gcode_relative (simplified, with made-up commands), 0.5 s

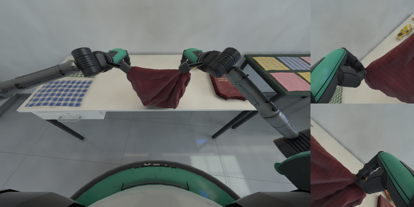R 519 -132 1134, 43 10 -90, 87 21 44, 0, tips 15 36 124, 22 48 125, 5 50 125, -13 47 122, -28 49 110. L 523 132 1131, 42 -11 -90, -87 23 -44, 0, tips 17 -49 121, 16 -61 126, 4 -47 121, -12 -50 122, -28 -52 109. Base. Head 0 52. Camera 85 0 1425, 60 0 -80, 0 -100 0

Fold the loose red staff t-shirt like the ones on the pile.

T1 G91 G1 X25.4 Y-2.4 Z78.8 A2.5 B-9.3 C-0.2 S0.0
T2 G91 G1 X27.0 Y2.2 Z79.8 A-2.6 B-8.9 C0.2 S0.0
T2 M100 (ring) 0.0 1.8 0.0
